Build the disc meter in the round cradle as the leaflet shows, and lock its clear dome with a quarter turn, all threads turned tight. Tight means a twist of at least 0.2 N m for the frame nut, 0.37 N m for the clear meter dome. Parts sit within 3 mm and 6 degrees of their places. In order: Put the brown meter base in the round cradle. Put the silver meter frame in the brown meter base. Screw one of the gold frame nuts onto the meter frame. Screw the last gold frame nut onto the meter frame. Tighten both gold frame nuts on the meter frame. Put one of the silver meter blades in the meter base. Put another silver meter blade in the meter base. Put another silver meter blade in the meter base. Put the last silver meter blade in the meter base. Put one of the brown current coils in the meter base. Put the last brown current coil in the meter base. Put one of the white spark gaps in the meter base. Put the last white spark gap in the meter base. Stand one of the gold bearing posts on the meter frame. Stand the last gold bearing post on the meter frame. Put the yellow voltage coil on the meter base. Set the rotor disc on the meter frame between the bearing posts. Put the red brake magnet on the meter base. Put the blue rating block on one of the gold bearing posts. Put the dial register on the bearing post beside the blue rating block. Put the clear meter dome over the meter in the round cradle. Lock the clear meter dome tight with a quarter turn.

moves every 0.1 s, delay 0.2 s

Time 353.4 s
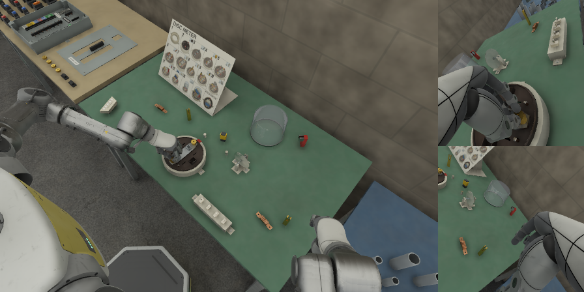C558 R564682295500600500523500597054t511502634i516599635m507547580r489543571e526610193 L454742393507600499401507511000t517458632i526440634m506444633r489441631e340681411

L498514499500519501500t504467482
L498514499500520501500t504467482
L498514499500520501500t504467482
L498514499500519501500t504467482
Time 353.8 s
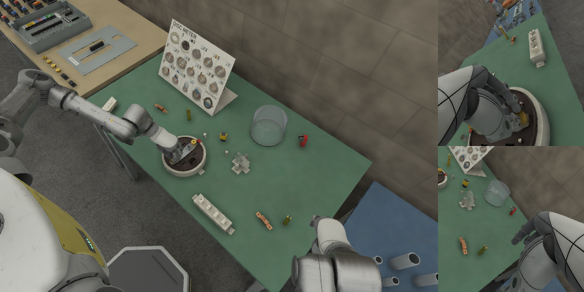C558 R564682295500600500523500597054t511502634i516599635m507547580r489543571e526610193 L454742393507600498408507539000t517458632i526440634m506444633r489441631e346668419

L498515499501519502500t504467482
L497515499501519502500t504467482
L497515500500520501500t504467482
L497515500500520501500t504467482
